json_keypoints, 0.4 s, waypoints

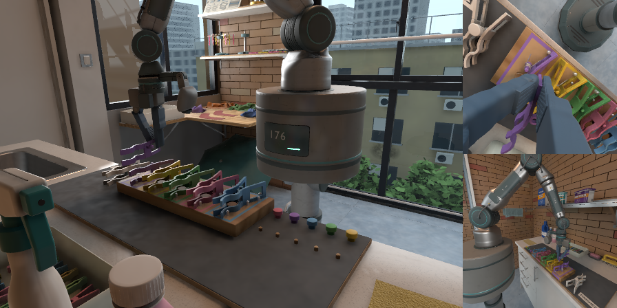R 428 -250 140, 0 2 -100, -35 94 2, 4. Base. Camera 967 414 347, -76 -58 -28, -60 80 -3
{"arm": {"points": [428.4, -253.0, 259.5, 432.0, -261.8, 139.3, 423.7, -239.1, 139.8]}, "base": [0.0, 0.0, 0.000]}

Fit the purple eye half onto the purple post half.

{"arm": {"points": [392.8, -299.0, 241.5, 394.9, -306.3, 121.3, 389.3, -287.1, 121.7]}, "base": [0.0, -0.5, 0.000]}
